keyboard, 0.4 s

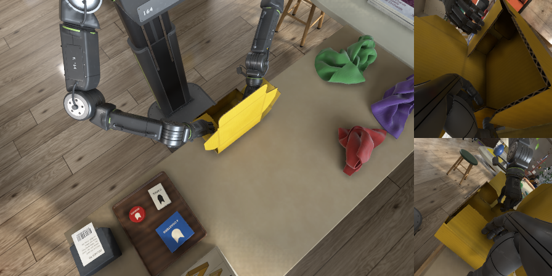R -76 861 376, 3 100 1, 78 -3 62, 69, tips 13 -2 105, 17 80 105, 3 80 105, -10 81 102, -23 81 89. L 126 904 493, 20 95 -25, 45 13 88, 12, tips 15 -21 91, 15 -56 92, 6 -36 57, -8 -33 54, -18 -33 47. Base. Camera 944, -5 92 38, 100 6 0

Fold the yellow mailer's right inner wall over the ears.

R> d1 L> d2 r41 w1 e2 l1 z5 thumb -1 4 0 index -1 -4 0 middle -1 -1 8 little 1 1 3
